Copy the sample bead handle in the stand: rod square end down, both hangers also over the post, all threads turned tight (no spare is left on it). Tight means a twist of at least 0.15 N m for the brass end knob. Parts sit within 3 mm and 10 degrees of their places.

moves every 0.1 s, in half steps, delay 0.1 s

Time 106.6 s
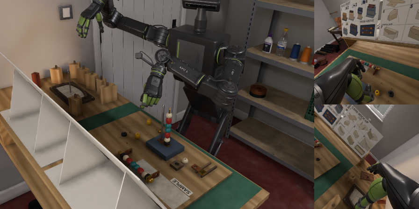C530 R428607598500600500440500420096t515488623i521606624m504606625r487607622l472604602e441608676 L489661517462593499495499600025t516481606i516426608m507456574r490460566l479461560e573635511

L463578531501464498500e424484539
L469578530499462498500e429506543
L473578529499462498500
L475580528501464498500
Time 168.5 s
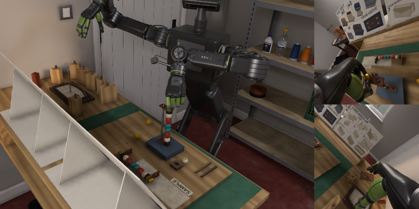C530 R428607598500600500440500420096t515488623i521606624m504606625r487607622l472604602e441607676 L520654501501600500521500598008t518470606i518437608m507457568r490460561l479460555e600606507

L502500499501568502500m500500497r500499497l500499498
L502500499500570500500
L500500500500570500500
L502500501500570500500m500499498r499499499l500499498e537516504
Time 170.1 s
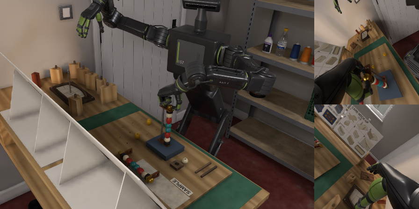C530 R428607598500600500440500420096t515488623i521606624m504606625r487607622l472604602e441608676 L519654501500600501577501437008t518470607i518437608m507456563r490457556l478458550e605620505

L502498501500570500500e430494503
L503498503500570500500
L503498503498562501500
L502498501498554499500
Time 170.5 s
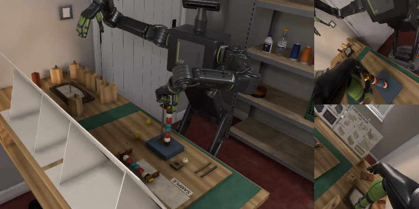C530 R428606598500600500440500420096t515488623i521606624m504606625r487607622l472604602e441607677 L519654501500600501542501409008t518470607i518437608m507456563r490457556l478458550e591619506

L502498499498542499500
L502498499500532500500t500494497i502509495
L504498499500518500500t500497499i501504499
Lt500501500i500499500
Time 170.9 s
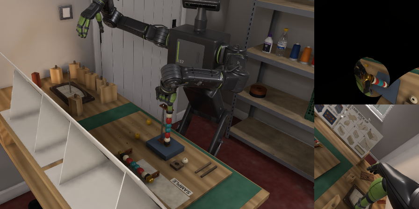C530 R428607598500600500440500420096t515488623i521606624m504606625r487607622l472604602e441607677 L519654502500600500507500400008t518470607i518437608m507456563r490457556l478458550e581619508

Lt500503501i500497500
Lt499505500i499496500
Lt499508500i499493499m500501504r500502504l500501503
Lt499504499m500501506r500501503
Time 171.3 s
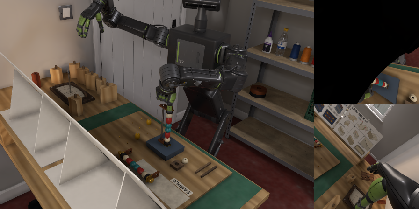C530 R428607598500600500440500420096t515488623i521606624m504606625r487607622l472604602e441607677 L519654501500600500501500400013t518473607i518434608m507456563r490457556l478458550e580619508

Lm500500506r500502507l501502506
Lm500500506r500501504l500501503
L502498501500488500500i500501500m500500505r500500504l501502503
L503500503500472500500i500501500r500500502l501501503
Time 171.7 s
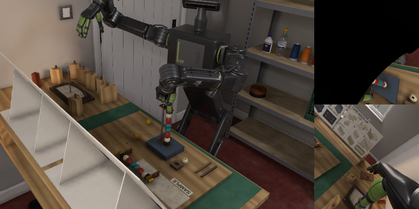C530 R428607598500600500440500420096t515488623i521606624m504606625r487607622l472604602e441607677 L519654501500600500501500400020t517477606i517429607m507456570r490459562l478460556e580619508

L504500501500454500500m500500502r500500502e550502492
L506498500500438500500r500500502
L506496498499420502500r500501501l500500501
L504498499499404502500r500501501e596504493
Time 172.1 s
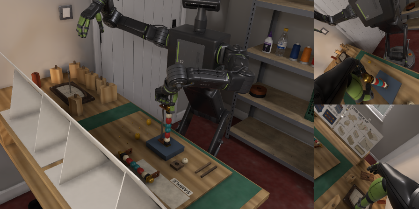C530 R428607598500600500440500420096t515488623i521606624m504606625r487607622l472604602e441607677 L519654502501600500533500405019t517477606i517430607m507457574r490459565l479461559e589619506

L504498499501396502500
L504498499501394502500
L504498499501398502500e576482510
L504498499499404502500
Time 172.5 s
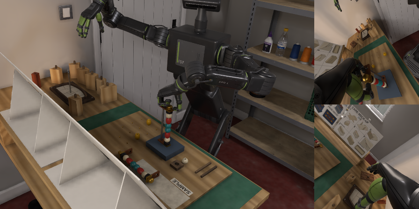C530 R429606598500600500440500420096t515488623i521606624m504606625r487607622l472604602e441607676 L519654501501600500588499452019t517477606i517430607m507457574r490460566l479461559e609619506

L504498501499408502500
L502498501499410502500
L502498501501410502500
L504498501501408502500
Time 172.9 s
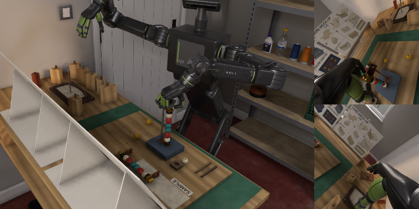C530 R428607598500600500440500420096t515488623i521606624m504606625r487607622l472604602e441607676 L520654501501600500598499518019t517477606i517430607m507457574r490460566l479461559e619614508

L504498501501404502500
L502496501498398501500
L502496501498396501500
L502496501498406501500e421472500
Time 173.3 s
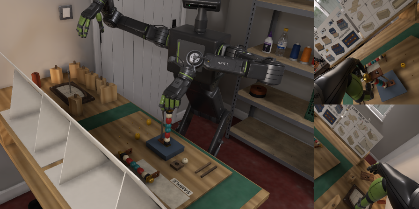C530 R428607598500600500440500420096t515488623i521606624m504606625r487607622l472604602e441607676 L520654501500600501570500571019t517477606i517430607m507457574r490460566l479461559e612610507

L503498503500420500500
L504498505500440500500
L504498505501458498500
L505498503501476498500
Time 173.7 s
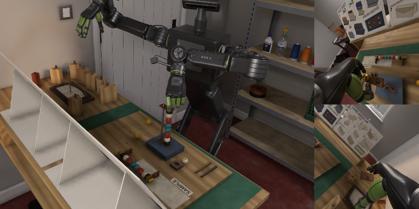C530 R428607598500600500440500420096t515488623i521606624m504606625r487607622l472604602e441607676 L520654501499600500510500600019t517477606i517430607m507457574r490460566l479461559e598605508

L504498501500490500500
hold
hold
L502500501t501495500i501504500
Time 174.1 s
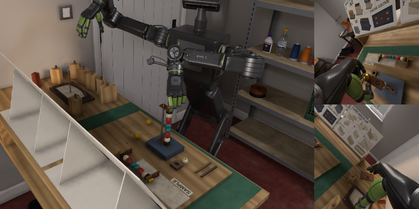C530 R428607598500600500440500420096t515488623i521606624m504606625r487607622l472604602e441607676 L520654502500600500498500600019t517477606i517430607m507457574r490460566l479461559e595605508

Li501505500
Li500505500
Lt500498500i500505500
Li500505500
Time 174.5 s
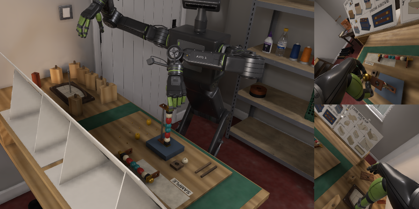C530 R428607598500600500440500420096t515488623i521606624m504606625r487607622l472604602e441607676 L520654502500600500498500600012t518472606i517435607m507457574r490460566l479461559e595605508

Lt500498500i500500501
Lt500499499i500502499
Lt500496498i501505497m500500497r500500498l500499498
L504498499500502500500t501493496i502509495r500500497l501500497
L504498499500510500500m500500497r500500497l501499497
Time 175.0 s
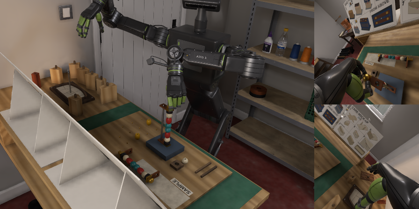C530 R428607598500600500440500420096t515488623i521606624m504606625r487607622l472604602e441607676 L520654502500600500499500600010t517472606i518437607m507457573r490460565l479461559e595605508

L501498498500520500500t501491497i502510496m500500497r500500497l501499497
L502498499500532500500t500492497m500500497r500500497
L504498499500544500500m500500497r500500497l500500498e541502499
L504500499500556500500m500500497r500500497l500500498
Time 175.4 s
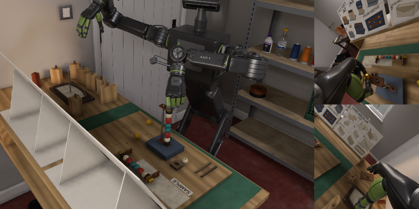C530 R428607598500600500440500420096t515488623i521606624m504606625r487607622l472604602e441607676 L520654501500600500517500599008t519470606i518437608m507457568r490460561l479460555e598606507

L502500499500564500500
L502500499502570499500m500500497r500499498l500499498
L502500499502570499500
L502500499500570500500
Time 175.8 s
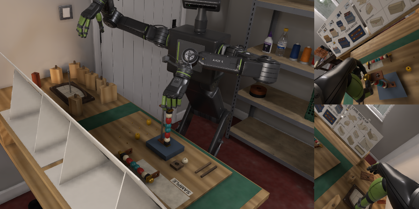C530 R428607598500600500440500420096t515488623i521606624m504606625r487607622l472604602e441607676 L520654501500600500561499579008t519470606i518437608m507456565r490459558l479459552e610609507

L502500499500570500500m500499498r499499499l500499499e537514504
L502500499500570500500
L501500502500570500500
L501500502500570500500m500499500r500499499
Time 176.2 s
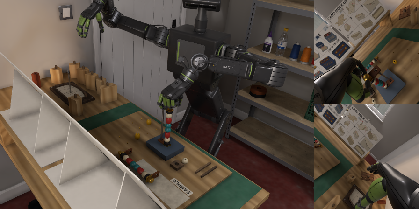C530 R428607598500600500440500420096t515488623i521606624m504606625r487607622l472604602e441607676 L520654501500600500592500539009t519470606i518437608m507456563r490458557l478458551e618612508

L502500501500570500500
L502500501500570500500
L501500502500570500500
L501500502500572500500
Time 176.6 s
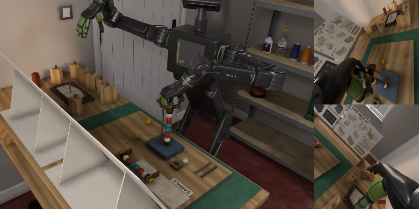C530 R428607598500600500440500420096t515488623i521606624m504606625r487607622l472604602e441607676 L519654501500600500599500489009t519470606i518437608m507455563r490458556l478458551e617617507

L501500502500572500500e454510492
L501500504499570498500
L501498504499570498500
L502498501499572498500
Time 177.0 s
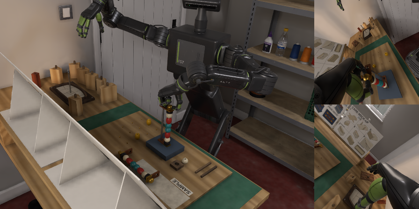C530 R428607598500600500440500420096t515488623i521606624m504606625r487607622l472604602e441607676 L519654501500600500581500441009t519470606i518437608m507455563r490458556l478458551e608619506

L502498501500570500500
L501498504500570500500e428494504
L501498504499570498500
L502498501499562498500
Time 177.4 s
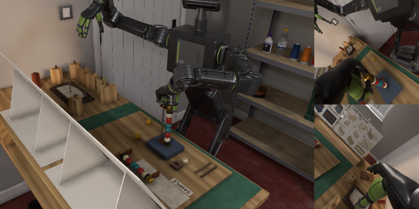C530 R428606598500600500440500420096t515488623i521606624m504606625r487607622l472604602e441607676 L519654502500600501541501409009t519470606i518437608m507455563r490458556l478458551e594620505

L502498501500552500500
L504498501498542501500
L504498499498530501500t499494497i501508496
L504498499499516498500t499498499i500503499
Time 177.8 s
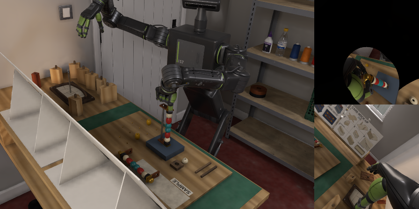C530 R428607598500600500440500420096t515488623i521606624m504606625r487607622l472604602e441607677 L519654502499600500506500400009t519470606i518437608m507455563r490458556l478458551e583619507

Lt500501500i500499500
Lt500503500i500497500
Lt500506501i500495499
Lt499508501i499493499m500501505r500502503l500500502
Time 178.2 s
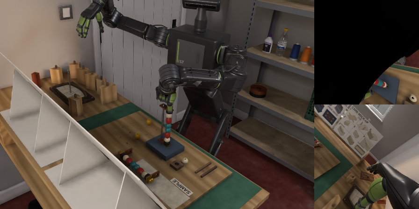C530 R428607598500600500440500420096t515488623i521606624m504606625r487607622l472604602e441607677 L519654501500600501501501400012t519472606i518435608m507455563r490458556l478458551e580619508

Lt498504500i499495500m500501506r500502506l500501503
Lm500500506r500500505l501502506
L502498501501498502500m499500506r500500503l500501503
L502498501501486502500m499501505r500500502l501502503
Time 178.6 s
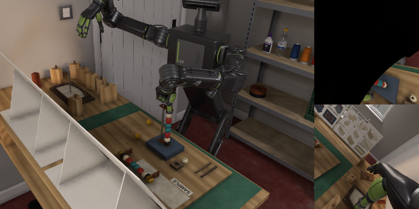C530 R428607598500600500440500420096t515488623i521606624m504606625r487607622l472604602e441607677 L519654502500600500502500400020t517478607i517429608m507455569r490459562l479460556e580619508

L504500501500472500500r500500502l501501503e527498494
L504500501498454501500r500500502
L504498501498436501500r500500502
L504498499501418502500r500500502l500500501
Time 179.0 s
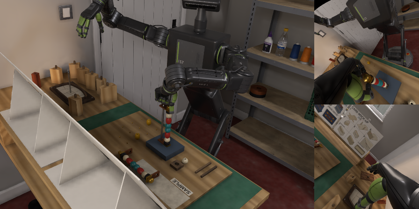C530 R428607598500600500440500420096t515488623i521606624m504606625r487607622l472604602e441607676 L519654502500600500527500404019t517477607i517429608m506457574r490459564l479461559e586619507

L506498498501402502500e596502493
L506498498501396502500m500500501
L504498499499394502500
L504500499499398502500e574482510
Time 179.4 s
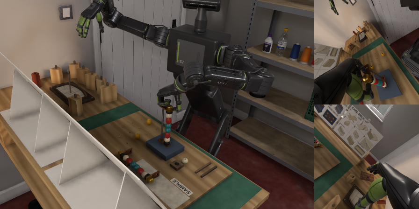C530 R429606598500600500440500420096t515488623i521606624m504606625r487607622l472604602e441607677 L519654501501600500584499445019t517477607i517429608m506457574r490459566l479461560e605619505

L504498501499404502500
L502496501501408502500
L502496501501410502500
L502498501499410502500
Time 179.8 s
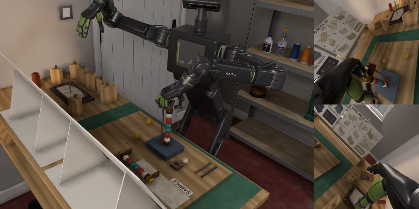C530 R429606598500600500440500420096t515488623i521606624m504606625r487607622l472604602e441607676 L520654501501600500599499512019t517477607i517429608m506457575r490459566l479461560e618615507

L504498501499408502500
L504498501501404502500
L502496501501398502500
L502496501500398500500
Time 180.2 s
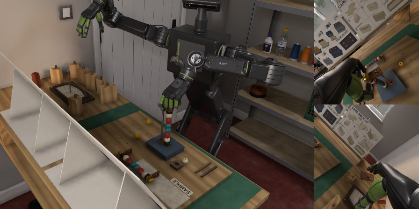C530 R428607598500600500440500420096t515488623i521606624m504606625r487607622l472604602e441607676 L520654501500600501569500573019t517477607i517429608m506457575r490459566l479461560e615611508

L502498501498408501500
L502498501498422501500e426480503
L503498503499442498500
L504498505501458498500
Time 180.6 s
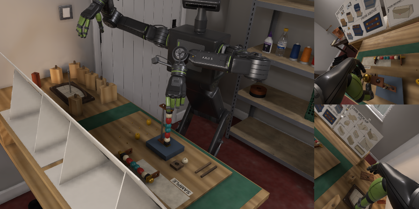C530 R428607598500600500440500420096t515488623i521606624m504606625r487607622l472604602e441607676 L520654501499600500513500599019t517477607i517429608m506457575r490459566l479461560e600606507

L506498505502478499500
L505498503500492500500
hold
hold
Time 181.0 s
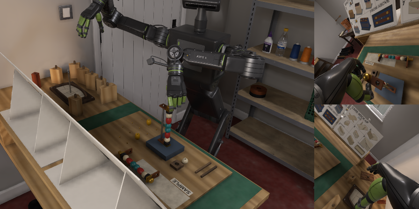C530 R428607598500600500440500420096t515488623i521606624m504606625r487607622l472604602e441607676 L520654502500600500498500600019t517477607i517429608m506457575r490459566l479461560e595605508

Lt501495500i501505500
hold
Li500505500
Li500505500
Lt500499500i500505500
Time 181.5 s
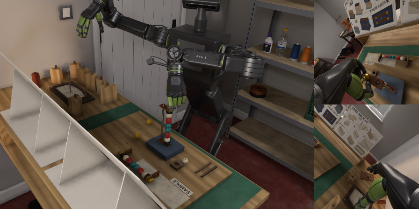C530 R428607598500600500440500420096t515488623i521606624m504606625r487607622l472604602e441607676 L520654502500600500498500600013t518473607i518434608m506457574r490459566l479461560e595605508

Lt500498500i501505500
Li500500499
Lt500498498i501503498m500500499r500500499l500500499
Lt500494497i501507497m500500497r500500497l500500497
Lt500492496i501510496l501500497
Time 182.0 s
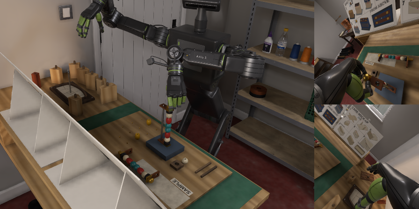C530 R428607598500600500440500420096t515488623i521606624m504606625r487607622l472604602e441607676 L520654502500600500498500600009t518471606i518437608m506457574r490459565l479461559e595605508

L502498499500502500500m501500497r500500497
L502498499500510500500t501491497i502510496m501500497r500500497l501499497
L503498497500522500500m500500497
L503500497500534500500m500500497r500500497l500500498
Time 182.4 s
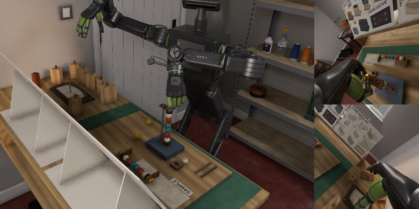C530 R428607598500600500440500420096t515488623i521606624m504606625r487607622l472604602e441607676 L520654502500600500503500600008t518470606i518438608m507457569r490459561l479460555e595605508

L504500499500546500500m500500497l500500498e543504498
L502500499502558499500m500500497r500499497l500500498
L502500499502566499500
L502500499500570500500m500499497r500499498l500499499
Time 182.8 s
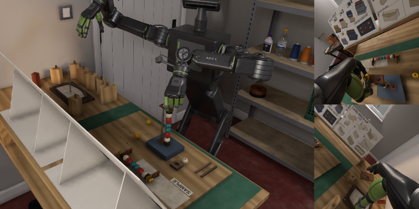C530 R428607598500600500440500420096t515488623i521606624m504606625r487607622l472604602e441607676 L520654501500600500539499592008t518470607i518438608m507457566r490459558l479460553e604606507

L502500499500570500500
L502502499500570500500
L502502501500570500500m500499499r499499499l500499499e537518504
L502502501502570499500
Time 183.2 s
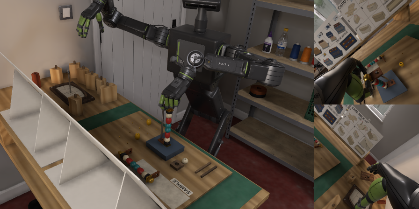C530 R428607598500600500440500420096t515488623i521606624m504606625r487607622l472604602e441607676 L520654501500600500580500560008t518470607i518438608m507456563r490458557l478459552e615611507

L502500501502570499500
L500500500502570499500
L500500500500570500500
L501500502500570500500e482512495
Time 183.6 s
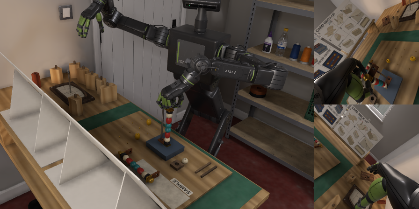C530 R428607598500600500440500420096t515488623i521606624m504606625r487607622l472604602e441607676 L519654501500600500599500513009t519470607i518438608m506455563r490458556l478458551e618615508

L503500503500570500500
L501500504500570500500
L501500502500572500500
L501500502500572500500
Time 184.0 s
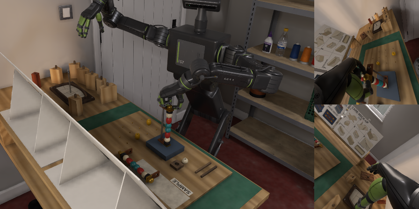C530 R428607598500600500440500420096t515488623i521606624m504606625r487607622l472604602e441607676 L519654501500600500593500463009t519470607i518438608m506455563r490458556l478458551e614618506

L502500501499570498500
L503500503499570498500e432500497
L503500503499570498500
L501500502500570500500
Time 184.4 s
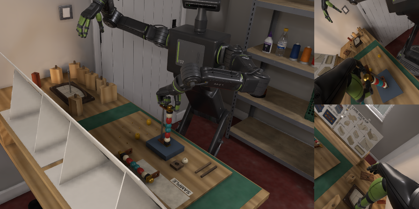C530 R428606598500600500440500420096t515488623i521606624m504606625r487607622l472604602e441607676 L519654501500600500562500422009t519470607i518438608m506455563r490458556l478458551e601620505

L501498502500568500500
L502498501499562498500
L502498501498552499500e443488510
L504498501498540499500
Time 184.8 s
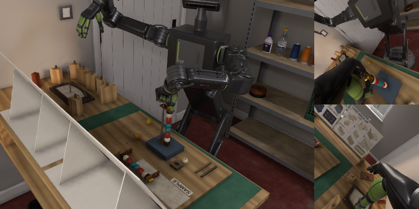C530 R428607598500600500440500420096t515488623i521606624m504606625r487607622l472604602e441607677 L519654502500600501519501402009t519470607i518438608m506455563r490458556l478458551e587620506

L504498499500528500500t499494497i501508496
L504498499500516500500t500498499i501503499
Lt500501500i500499500
Lt500504501i500497500
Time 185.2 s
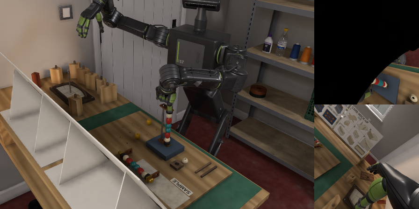C530 R428607598500600500440500420096t515488623i521606624m504606625r487607622l472604602e441607677 L519654501500600501501501400009t519470607i518437609m506455563r490458556l478458551e580619508

Lt499506500i499495499
Lt498508500i499492499m500501505r500500503l500500503
Lt498504499i499494499m500502507r500501504l500501503
Lt499501499i499497500m500502508r500502507l501502506
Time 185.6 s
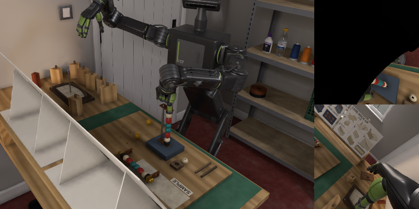C530 R428607598500600500440500420096t515488623i521606624m504606625r487607622l472604602e441607677 L519654501500600500501500400020t517478607i517430608m507456566r490458558l478459553e580619508

L502498501500498500500m500500506l501501503
L502500501500486500500t500499500i500501500r500499503l500500503
L505500503500470500500m500499502r500500502l500500502
L504498501500450500500r500500502
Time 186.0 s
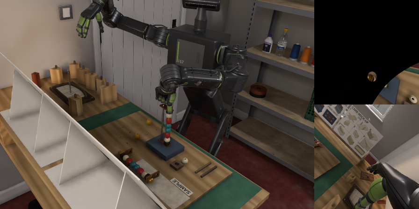C530 R428607598500600500440500420096t515488623i521606624m504606625r487607622l472604602e441607677 L519654502500600500509500400020t517478606i517429608m506456573r490459564l478460557e581619508

L504498499501434502500m500500501e570502490
L504498499499416502500l501500501
L504498499499402502500
L504496499501394502500l500501501
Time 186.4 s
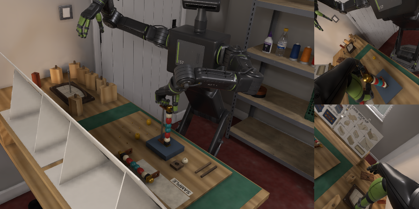C530 R428607598500600500440500420096t515488623i521606624m504606625r487607622l472604602e441608676 L519654501501600499558499419019t517477606i517429608m506456574r490459565l479460559e595620505

L504498499501394502500e591490507
L504498501499398502500
L504498501499404502500
L504498501501408502500l501500500e536474510
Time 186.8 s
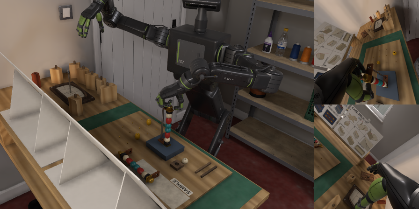C530 R429606598500600500440500420096t515488623i521606624m504606625r487607622l472604602e441607676 L520654501501600500598499481019t517477606i517429608m506456574r490459566l478461560e614618506

L502498501501412502500
L502498501499410502500
L502498501499406502500
L504496501501404502500
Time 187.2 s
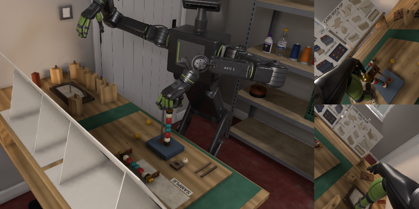C530 R428607598500600500440500420096t515488623i521606624m504606625r487607622l472604602e441607676 L520654501500600500589500546019t517477606i517429608m506456574r490459566l479461560e618613508

L502496501501400502500
L502498501500398500500
L502498501499408498500
L502496501499424498500
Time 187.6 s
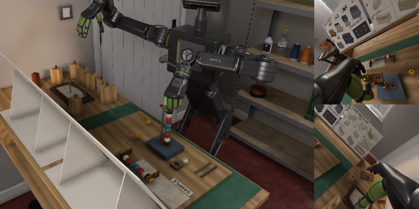C530 R428607598500600500440500420096t515488623i521606624m504606625r487607622l472604602e441607676 L520654501499600501537500593019t517477606i517429608m506456574r490459566l479461560e607608507

L504498505500444500500
L506500505500460500500
L505498503499480498500e476488505
L504498501499494498500
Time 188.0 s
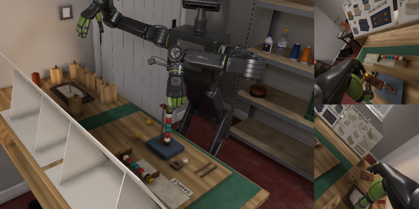C530 R428607598500600500440500420096t515488623i521606624m504606625r487607622l472604602e441607676 L520654502499600500499500600019t517477606i517429608m506456574r490459566l479461560e596606507

hold
hold
L502498501501500504500t500502500i500497500
L502498501501498512500
L504498501500498521500
